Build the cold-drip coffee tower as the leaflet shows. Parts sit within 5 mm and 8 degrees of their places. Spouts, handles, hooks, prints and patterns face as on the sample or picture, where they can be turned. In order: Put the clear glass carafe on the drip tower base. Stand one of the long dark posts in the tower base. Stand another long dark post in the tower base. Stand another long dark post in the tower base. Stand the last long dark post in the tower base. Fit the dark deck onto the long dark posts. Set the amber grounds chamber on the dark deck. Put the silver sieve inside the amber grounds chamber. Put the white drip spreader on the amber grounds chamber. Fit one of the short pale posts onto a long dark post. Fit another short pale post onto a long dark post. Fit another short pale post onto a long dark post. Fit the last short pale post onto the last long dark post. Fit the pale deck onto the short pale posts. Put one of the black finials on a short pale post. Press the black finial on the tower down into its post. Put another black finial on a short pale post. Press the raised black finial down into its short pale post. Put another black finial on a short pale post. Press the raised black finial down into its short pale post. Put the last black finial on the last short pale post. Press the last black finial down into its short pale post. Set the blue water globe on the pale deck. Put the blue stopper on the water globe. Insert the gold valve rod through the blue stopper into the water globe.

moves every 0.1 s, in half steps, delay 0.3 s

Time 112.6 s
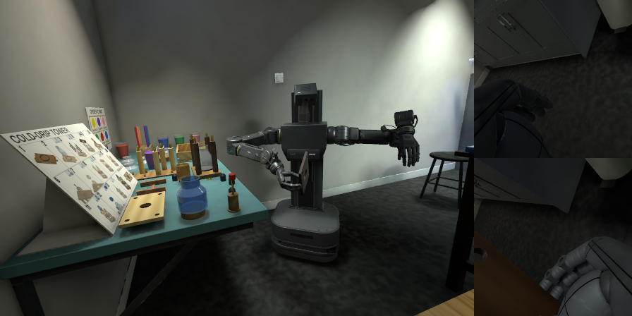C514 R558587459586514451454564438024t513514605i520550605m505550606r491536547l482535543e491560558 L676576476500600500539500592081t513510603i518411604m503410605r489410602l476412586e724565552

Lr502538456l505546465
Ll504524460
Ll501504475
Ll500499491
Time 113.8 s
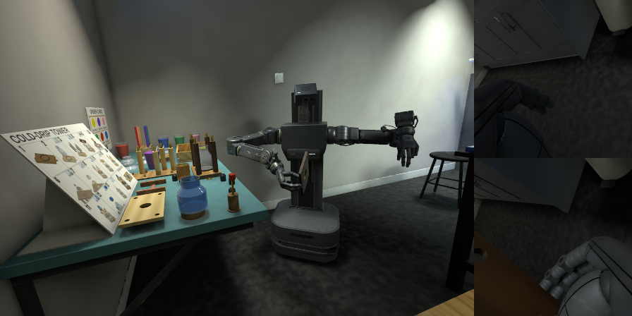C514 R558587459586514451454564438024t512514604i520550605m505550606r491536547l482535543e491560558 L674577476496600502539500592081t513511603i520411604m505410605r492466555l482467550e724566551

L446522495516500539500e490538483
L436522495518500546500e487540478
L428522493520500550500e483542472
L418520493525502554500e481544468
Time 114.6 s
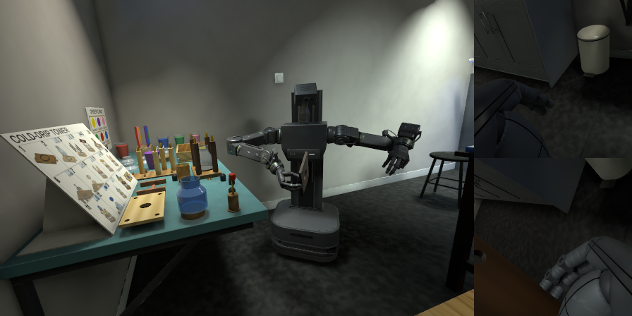C514 R558587459586514451454564438024t512514604i520550605m505550606r491536547l482535543e491560558 L654584474453586521540500592081t513511603i520411604m505410605r492466555l482467550e720577545

L379490494540508557500e461536438
L377484498543508552500e458528433
Rt504525494m500488495 L377478498544510548500e456518429
L377474500546510542500e454512428
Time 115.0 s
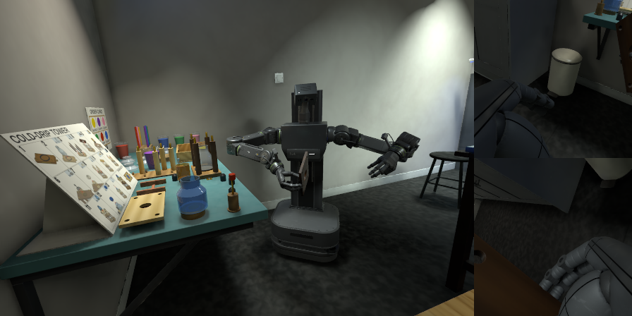C514 R558587459586514451454564438024t512514604i520550605m505550606r491536547l482535543e491560558 L638583474432564536543495590081t513511603i520411604m505410605r492466555l482467550e717582538

L380474500547510538500e452502427
L384474501549508532500e451494428
L390476500549506524500e454482431
L398480499547504518500e456470432
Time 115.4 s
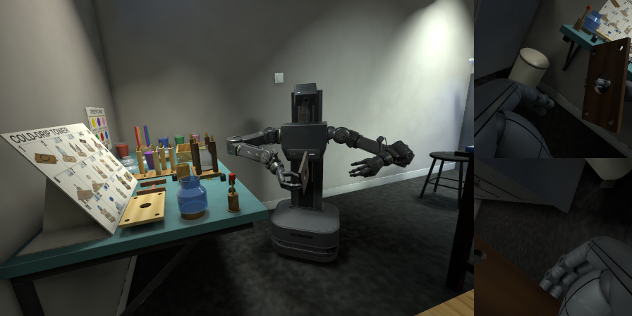C514 R558587459586514451454564438024t512514604i520550605m505551606r491536547l482535543e491560558 L617579474422534552551486585081t513511603i520411604m505410605r492466555l482467550e710586527

L407484498544502511500e460464437
L416488495542500507500e462456441
L427492490540498500500e464454448
L438496486537494498500e469450454
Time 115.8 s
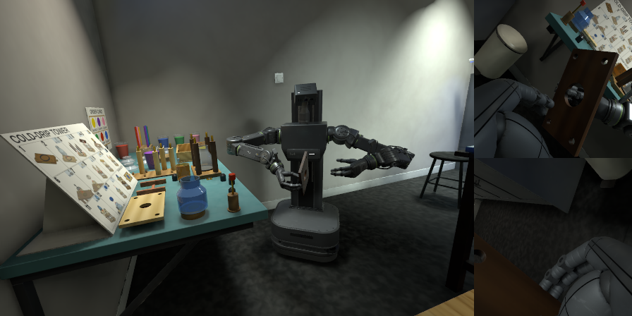C514 R558587459586514451454564438024t512514604i520550605m505551606r491536547l482535543e491560558 L600575474422508561557471577081t513511603i520411604m505410605r492466555l482467550e703584516

L448500483534492495500e470452460
Rt505525494m499487494 L457504480530490493500e475450466
L467506478526488492500e480450473
L475506476523486490500e484454478
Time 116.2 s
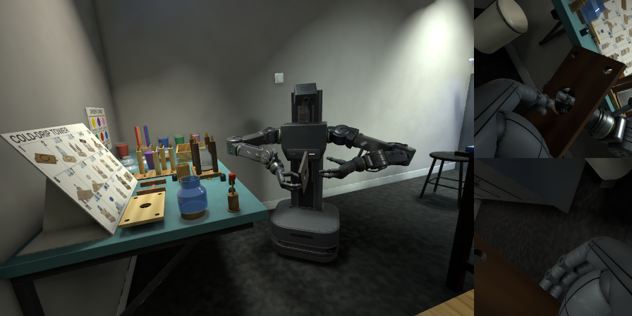C514 R558587459586514451454564438024t512514604i520550605m505551606r491536547l482535543e491560558 L588574472421493561557455569081t513511603i520411604m505410605r492466555l482467550e697577507

L484506475517486490500e486458482
L490506477514488491500e488462486
L496504479513490492500e494464491
L498504483509490494500e492476491
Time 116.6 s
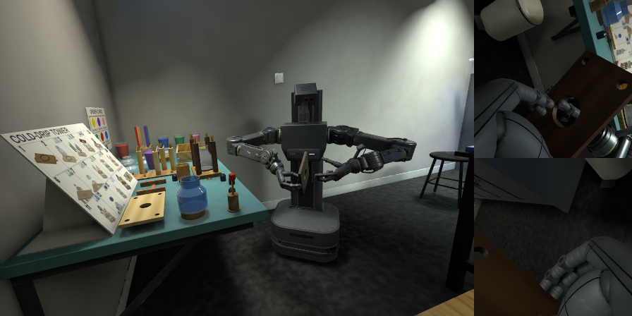C514 R558587459586514451454564438024t513514605i520550605m504550606r491536547l482535543e491560558 L583574468417488555551443565081t513511603i520411604m505410605r492466555l482467550e693569503

L500502487506492495500e498480496
hold
hold
hold
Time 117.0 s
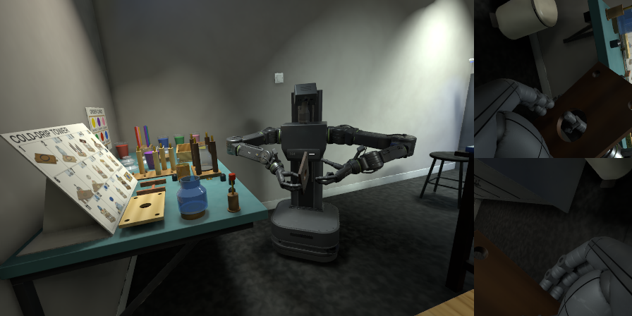C514 R558587459586514451454564438024t514514605i520550605m504550606r491536547l482535543e491560558 L581575464414488549545437563081t513511603i520411604m505410605r492466555l482467550e692564501

Rt502525494m500489494
hold
hold
hold
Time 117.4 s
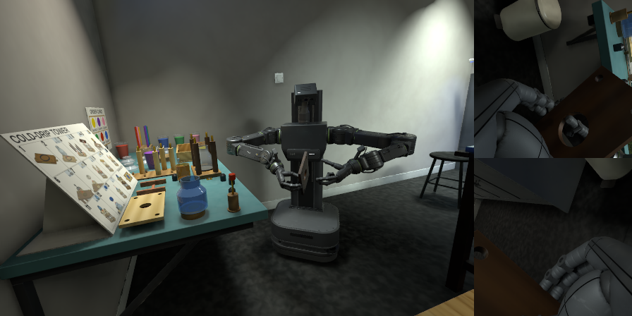C514 R558587459586514451454564438024t514514605i520550605m504550606r491536547l482535543e491560558 L582575464413488547543436563081t513511603i520411604m505410605r492466555l482467550e692562501

hold
L499498504
L499496504
hold
hold
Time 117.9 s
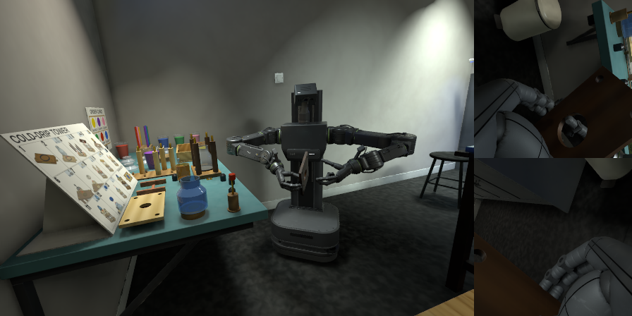C514 R558587459586514451454564438024t512514604i520550605m505550606r491536547l482535543e491560558 L582575464413488547543436563081t513511603i520411604m505410605r492466555l482467550e692562501

hold
L494498505t500498501i500505501m500502500
L488498509t500493501i500511501m500508500
L483496512499500502500t500489501i500514501m500512500
L480496513t500488501i500512500m500512500e488514493
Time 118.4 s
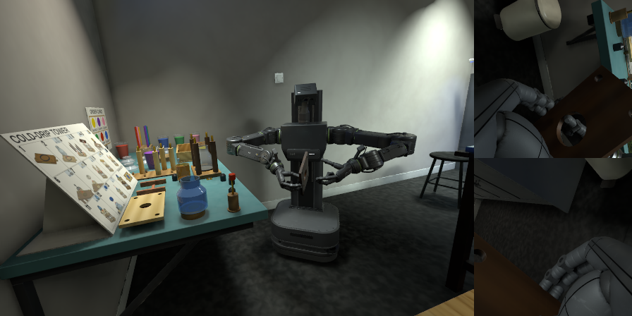C514 R558587459586514451454564438024t512514604i520550605m505550606r491536547l482535543e491560558 L581575464413488547543436563081t513510603i520412605m505411605r492466555l482467550e692562501

L479496514t500488500i500511500m500512500e488514493
L479496514t500488500i500504500m500511500e486510492
L479496514t500496500i500504500m500505500e486502492
L480494513499500502500t500495500m500504500e490494493
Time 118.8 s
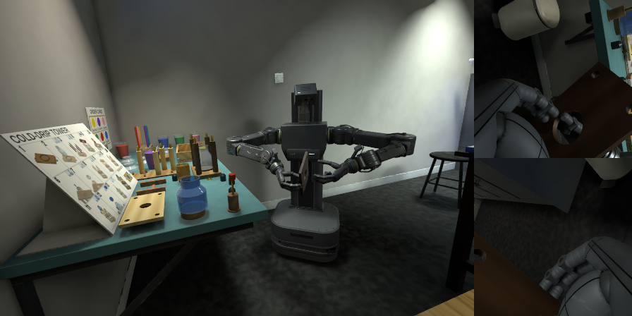C514 R558587459586514451454564438024t512514604i520550605m505550606r491536547l482535543e491560558 L579575465413488548543436563061t513499605i520427605m505423605r492466555l482467550e691562500

L482494514t500490499i500506499m500505499e490494493
L483496512t500499500i500501500m500502500
L487496510t500492499i500505499m500505499
Lt500503500i500499500m500499500
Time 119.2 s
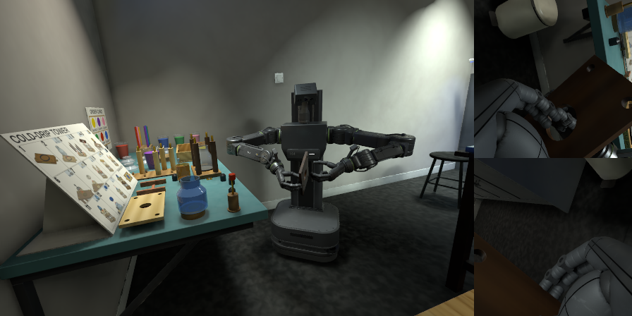C514 R558587459586514451454564438024t512514604i520550605m505550606r491536547l482535543e491560558 L576574467413488548544437564046t513490605i520432605m505431605r492466555l482467550e690563499

Li500499500
hold
hold
hold
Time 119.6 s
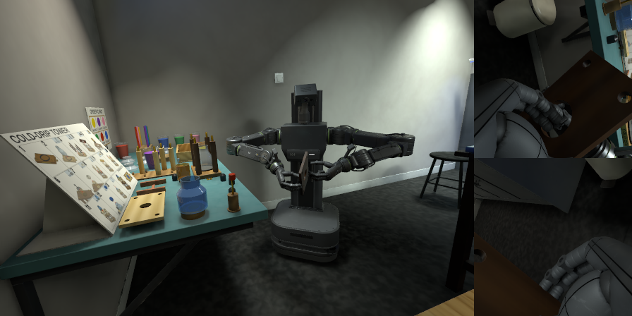C514 R558587459586514451454564438024t512514604i520550605m505550606r491536547l482535543e491560558 L574574469413487548544437564038t513485604i520435605m505435605r492466555l482467550e689562499

L492496507
L484496511
L478494513
L478494513498500499500
L484496511
hold
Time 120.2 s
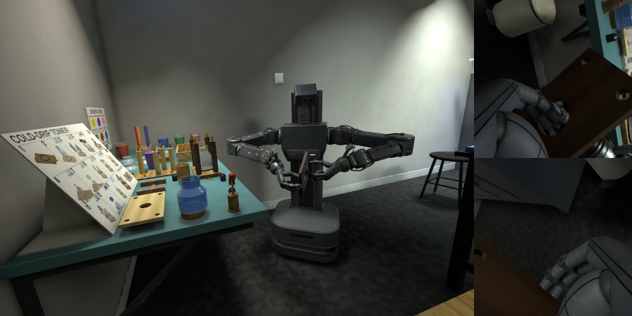C514 R558587459586514451454564438024t512514604i520550605m505550606r491536547l482535543e491560558 L572574469413487548544437564042t513488604i520433605m505433605r492466555l482467550e688562498

hold
hold
hold
Lt500495500i500505500m500504500
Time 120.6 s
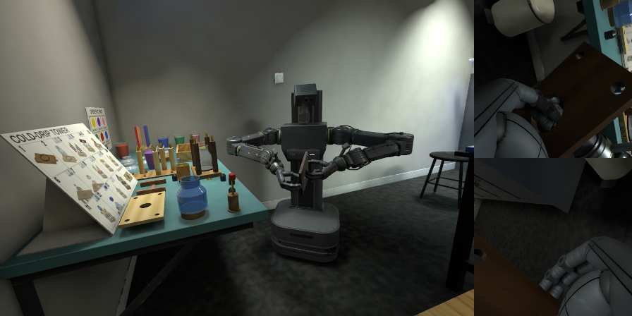C514 R558587459586514451454564438024t512514604i520550605m505550606r491536547l482535543e491560558 L570574471413488548544437564042t513488604i520433605m505433605r492466555l482467550e687561497

hold
Lt500495500m500504500
Lt500496500i500505500m500504500
Lt500496500m500504500
Li500504500m500504500
Lt500496500i500499500m500504500
Lt500496500i500499500m500504500
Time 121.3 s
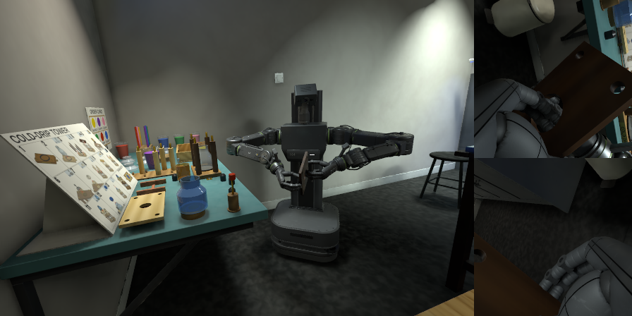C514 R558587459586514451454564438024t512514604i520550605m505550606r491536547l482535543e491560558 L570574471413488548544437564031t513482604i520440605m505439605r492466555l482467550e686561497

Lt500499500i500501500m499500500
Lt500492498i500506499m500504499r500500499l500500499
Lt501484495i499510498m500508497r500500497l500500498
Lt502479493i499511497m500511496
Ll501500498
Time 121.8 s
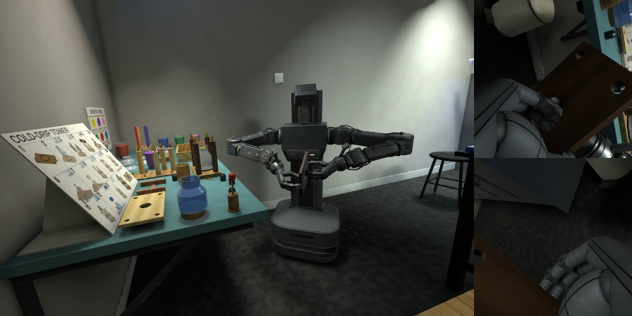C514 R558587459586514451454564438024t512514605i520550605m505550606r491536547l482535543e491560558 L570574471413488548544437564027t513480605i520440605m505441605r492466555l482467550e686561497

Lt502479493i499512497m499511496r500500498l501500498
Lr500500498
Lr500500498l500500498
hold
Lr500500498l500500498
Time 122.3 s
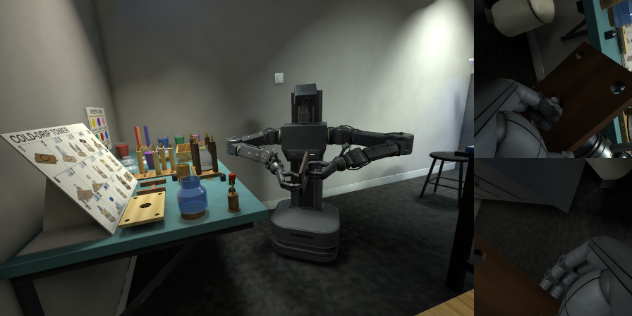C514 R558587459586514451454564438024t512514605i520550605m505550606r491536547l482535543e491560558 L570574471413488548544437564024t513478604i520442605m505442605r492467551l482467546e686561497

hold
Re500500500 L499496502e496502499
R500492503 L499492502r500499498l500499499e500496500
R500486503e501486498 L499484502e498488499
R500476503e501478498 L500478503e498480499
R500466503e501468498 L500466503e497470500
R500458503e501460498 L500458503e497460500
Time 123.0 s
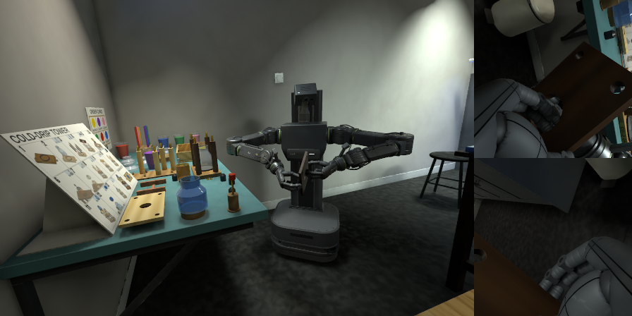C514 R558586459586514451454564438024t513514605i520550605m505550605r491536547l482535543e491560558 L570573471413488548544437564024t513478604i520442605m505442605r492466548l482466544e686560497

R500450503e501452498 L500450503r499499499l500499499e497452500
R499442502e501444498 L499442502e498444499
R500434500e501440498 L499434502e497442498
R502432501e501440498 L499432502e498442499
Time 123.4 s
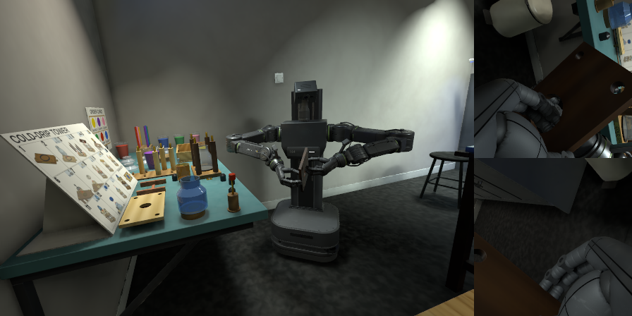C514 R558581459586514451454564438024t513514605i520550605m505550605r491536547l482535543e491553558 L570568471413488548544437564024t513478604i520442605m505442605r492466548l482466544e686554497

R500434503e501440498 L500434503e498442499
R500436503e501440498 L500436503e498442499
R500442503e501444498 L500442503e498446499
R500448503e501450498 L500446503e497450500
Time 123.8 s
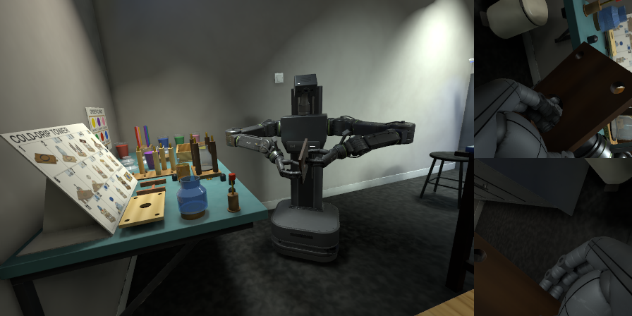C514 R558572459586514451454564438024t512514605i520550605m505550606r491536547l482535543e491546558 L570559471413488548544437564024t513478604i520442605m505442605r491465547l482465543e686547497

R500448503e501448498 L500446503e498450499
R500450503e501452498 L500450503e497452500
R500446503e501448498 L500448503e497450500
R499440502e501442498 L499440502e497444500
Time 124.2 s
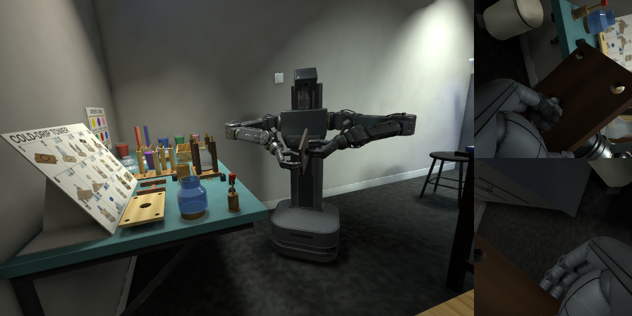C514 R558563459586514451454564438024t512514605i520550605m505550605r491536547l482535543e491537558 L570549471413488548544437564024t513478604i520442605m505442605r491465547l482465543e686538497

R499440502e501440498 L499440502e497442500
R500438503e501440498 L499438502e498440499
R500442503e501442498 L500442503e497444500
R500440503e501442498 L500438503e498444499
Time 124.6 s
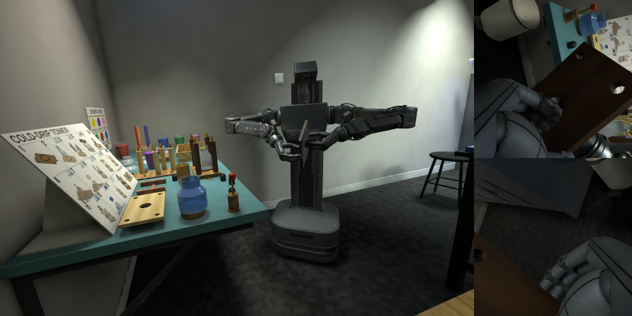C514 R558554459586514451454564438024t512514605i520550605m505550605r491536547l482535543e491529558 L570541471413488548544437564024t513478604i520442605m505442605r491465547l482465543e687529497

R500444503e501446498 L500444503e498448499
R500448503e501452498 L500448503e497452500
R500446503e501448498 L500446503e497450500
R500440503e501444498 L500442503e497444500
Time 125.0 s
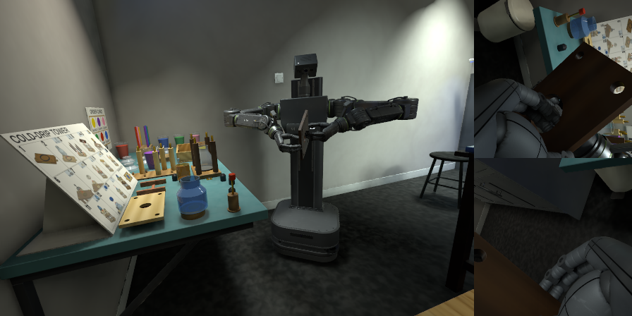C514 R558545459586514451454564438024t512514605i520550605m505550605r491536547l482535543e491519558 L570532471413488548544437564024t513478604i520442605m505442605r491465547l482465543e687520497

R500438503e501440498 L500438503e497440500
R500440503e501440498 L500438503e497442500
R500438503e501440498 L499438502e496442499
R500438503e501438498 L499438502e496440499
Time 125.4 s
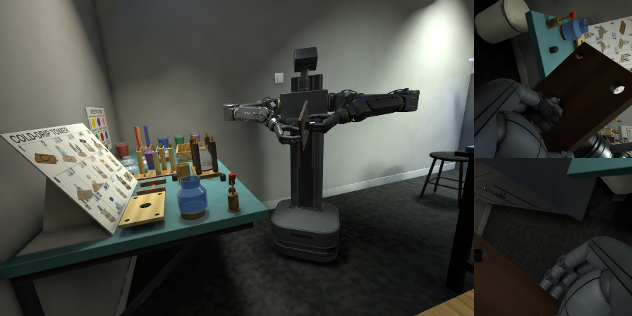C514 R558535459586514451454564438024t512514605i520550605m505550605r491536547l482535543e491508558 L570522471413488548544437564024t513478604i520442605m505442605r491465547l482465543e687509497

R500434503e501436498 L499434502e497438498
R500442503e501444498 L500442503e497444500
R500442503e501444498 L499444504e497446500
R500442503e501444498 L500442503e497444500
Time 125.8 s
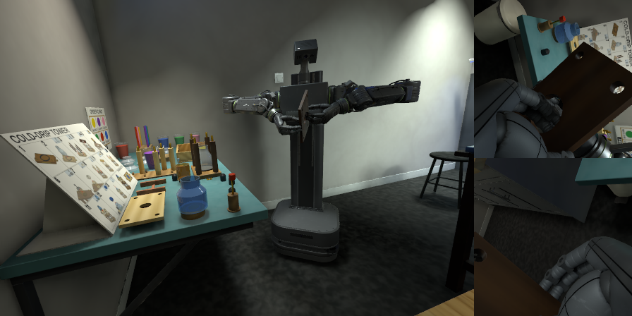C514 R558526459586514451454564438024t513514605i520550605m505550605r491536547l482535543e491501558 L570513471413488548544437564024t513478604i520442605m505442605r491465547l482465543e687501497

R500438503e501440498 L500438503e497442500
R500436503e501438498 L500436503e497440500
R500438503e501438498 L500436503e497440500
R500438503e501438498 L499438504e496440499
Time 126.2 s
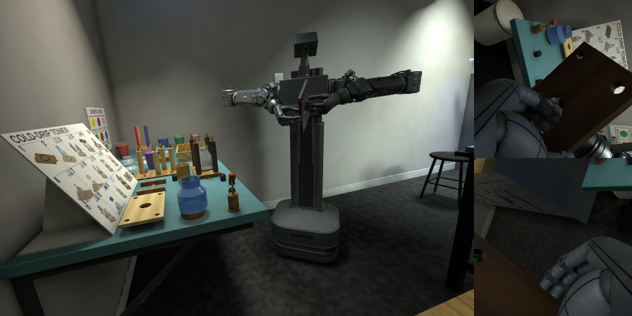C514 R558517459586514451454564438024t512514605i520550605m505550605r491536547l482535543e491491558 L570504471413488548544437564024t513478604i520442605m505442605r491465547l482465543e687492497

R500436503e501438498 L499436504e496440499
R500436503e501438498 L499438504e496440499
R500438503e501440498 L500438503e496440499
R500442503e501442498 L500442503e496442499
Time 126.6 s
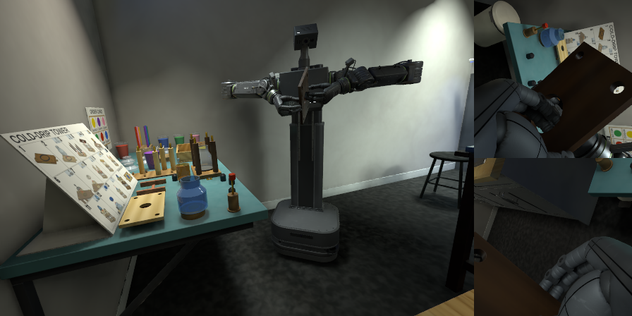C514 R558507459586514451454564438024t513514605i520550605m505550605r491536547l482535543e491482558 L570494471413488548544437564024t513478604i520442605m505442605r491465547l482465543e687482497

R500448503e502444497 L500448503e496446499
R500456503e501454498 L499456502e494458498
R500466503e502462497 L499466502e498466499
R500476503e501476498 L500476503e498476499
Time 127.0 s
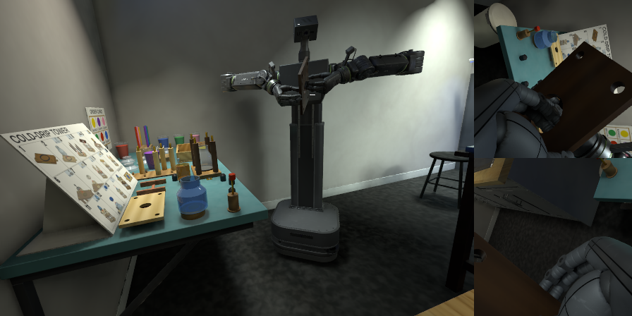C514 R558498459586514451454564438024t512514605i520550605m505550605r491536547l482535543e491472558 L570484471413488548544437564024t513478604i520442605m505442605r491465547l482465543e687472497

R500484503e501486498 L500484503
Re501492498
hold
hold
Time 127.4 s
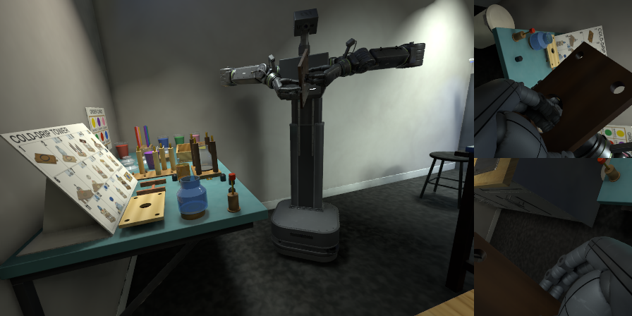C514 R558492459586514451454564438024t512514605i520550605m505550605r491536547l482535543e491465558 L570479471413488548544437564024t513478604i520442605m505442605r491465547l482465543e686466497

Rt503523495i499490497m500490496
Rt501510499i499496499m500495499
Rt500499500i499500500m499500500
Rt500499500i499501500m499501500
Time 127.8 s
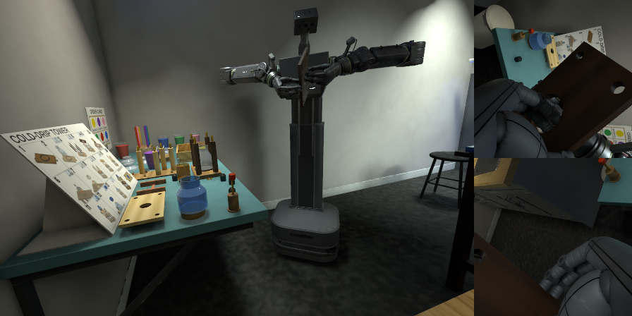C514 R558491459586514451454564438024t512514605i520550605m505550605r491536547l482535543e491464558 L570478471413488548544437564024t513478604i520442605m505442605r491465547l482465543e687465497

Rt500499499i500502499m500502499
Rt500498499i500502499m500502499
Rt500497500i500504500m500504500
Rt500493500i500513500m500513500r500500503l500500502
Rt500490500i500518500m500518500r500499503l500499503
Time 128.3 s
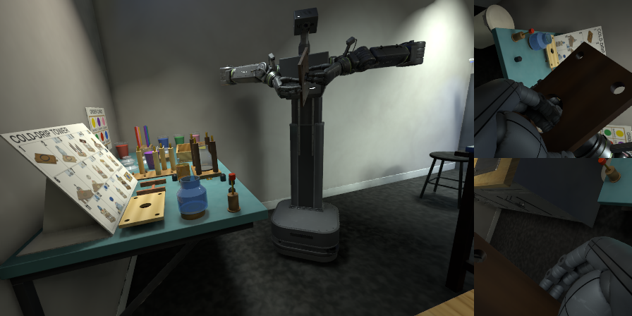C514 R558491459586514451454564438028t512512605i520552606m505552606r491536547l482535543e491464558 L570478471413488548544437564024t513478604i520442605m505442605r491465547l482465543e687465497

Ri500517500m500517499r500498506l501498505
Rt501496500r500499503l500499503
Rt501501500r500500503l500500503
Rt500503500r500500502l500500501
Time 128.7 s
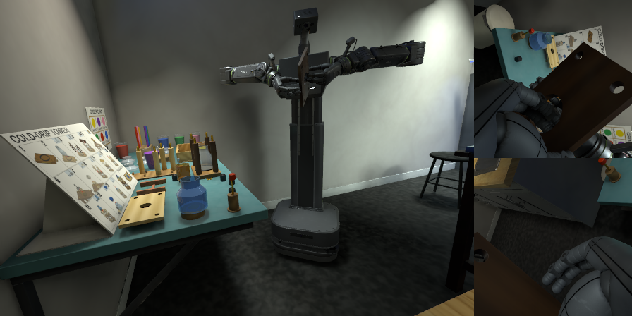C514 R558491459586514451454564438050t512504604i520567605m505567606r491535550l482534545e491464558 L570478471413488548544437564024t513478604i520442605m505442605r491465547l482465543e687465497

R488496509l501500501
R473494520r500500502l501500501
R454492531 Lt501480493i498513496m500511496r500499500
R440492540499500502500r500500501l500500501
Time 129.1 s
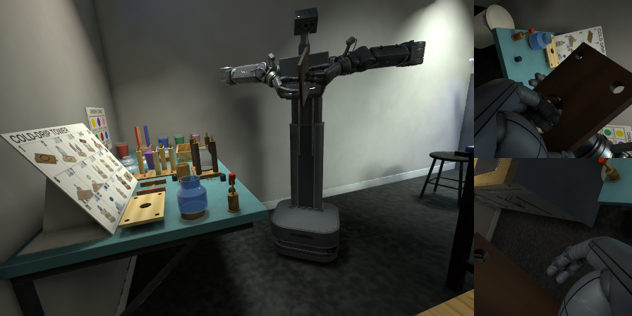C514 R558491459586514451454564438058t513503604i520574605m505574605r491534553l481533548e491464558 L570478471413488548544437564024t513478604i520442605m505442605r491465547l482465543e687465497

R434492541500494510500e468474549 L497500508497502498500e498502499
R436496542499486522500e474466545 L497504510492504494500e497494498
R439496542499480532500 L497510518485506486500e494480495
R440500543498476539500 L496518525477508478500
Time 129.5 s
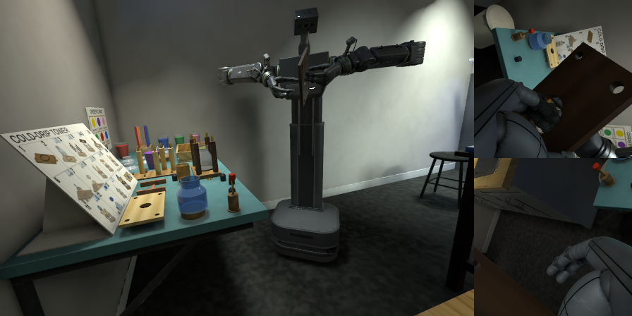C514 R550490463586515451454563438057t512504604i520574605m505574605r491534555l482533549e486463565 L570478471413488548544437564024t513478604i519442605m505442605r491464547l482465543e686465497

R440502543499474542500 L494524531472510471500
R439502544499474544500 L492526534467510468500
R439502544499474544500 L494526535465512466500
R439502544499474544500 L492528537465512466500
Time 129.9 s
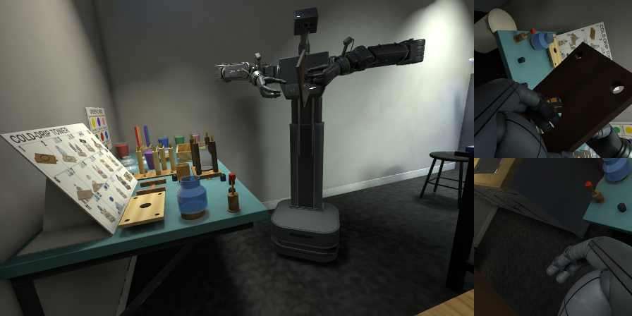C514 R542490468587527458451556434057t512504604i520574605m505574605r491534555l482533550e483458571 L569480473414497551542439567024t513479604i519442605m505442605r491464547l482465543e686462497

R440504543499474544500 L492528537465514466500
R440504543499474544500 L492528537464512465500
R440502543499474544500 L492528537464512465500
R440502543499474544500 L491528538464512465500e452434497
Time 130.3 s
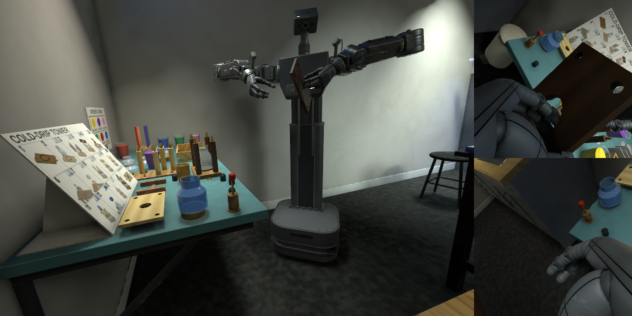C514 R531491476583547470449544426057t512504604i520574605m505574605r491534555l482533550e480456577 L568485478419521554536445575024t513479604i519442605m505442605r491464547l482465543e683453496

R442504544499474544500 L493528540465514466500e451438498
R442504544500474543500 L493530540466514465500
R442504544500474543500 L491530538465512466500
R442504544500474543500e493490532 L490530540464512465500
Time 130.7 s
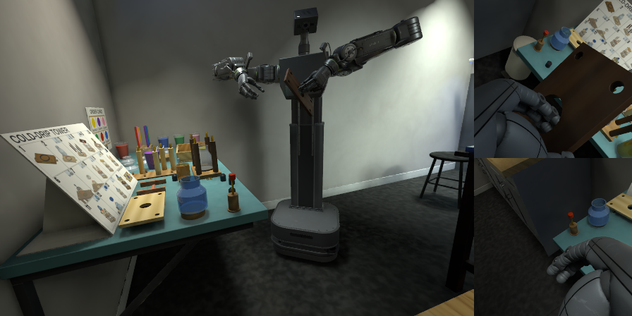C514 R521493483573566481451531419057t512504604i520574605m505574605r491534555l482533550e478455583 L567491484429546553531454583024t513479604i519442605m505442605r491464547l482465543e678443495

R444504545499474544500e494488531 L491530538464512465500
R445504544499474544500 L490530540464512465500
R444506545501474546500 L492530541465512466500
R445506544499474544500 L492532541465512466500
